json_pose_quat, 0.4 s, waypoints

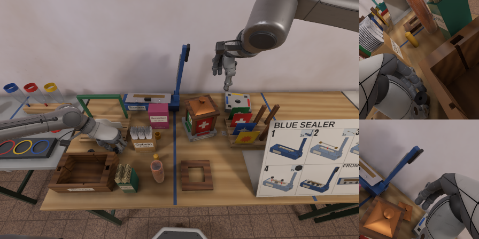R 583 -114 323, 0 0 -100, 98 19 0, 64, tips 12 11 134, 26 91 135, 7 91 136, -11 43 71. L 477 296 17, 0 0 -100, -1 100 0, 18, tips 16 -34 134, 25 -70 135, 6 -67 135, -11 -44 68. Base. Head 2 50. Camera 132 4 654, 64 3 -77, 4 -100 0
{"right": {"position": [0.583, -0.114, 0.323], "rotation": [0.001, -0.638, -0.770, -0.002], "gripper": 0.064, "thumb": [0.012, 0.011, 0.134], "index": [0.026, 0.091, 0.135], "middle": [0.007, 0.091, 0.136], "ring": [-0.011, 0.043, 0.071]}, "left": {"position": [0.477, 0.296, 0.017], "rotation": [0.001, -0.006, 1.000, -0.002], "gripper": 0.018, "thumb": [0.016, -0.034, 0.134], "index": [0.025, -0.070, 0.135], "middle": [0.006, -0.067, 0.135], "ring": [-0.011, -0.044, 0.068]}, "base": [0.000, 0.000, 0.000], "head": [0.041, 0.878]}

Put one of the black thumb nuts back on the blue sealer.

{"right": {"thumb": [0.012, 0.010, 0.134], "ring": [-0.011, 0.043, 0.070]}, "left": {"position": [0.477, 0.296, 0.040], "gripper": 0.003, "thumb": [0.017, -0.053, 0.127], "index": [0.024, -0.058, 0.132], "middle": [0.006, -0.060, 0.131], "ring": [-0.011, -0.045, 0.063]}, "head": [0.044, 0.877]}
